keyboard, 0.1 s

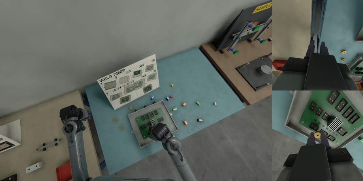R 117 786 6, 0 100 0, 36 0 93, 22. L -344 778 97, 0 100 0, 94 0 35, 22. Base. Camera 1714, 0 93 36, 100 0 0

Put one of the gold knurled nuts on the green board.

R> d19 w7 q4 x10
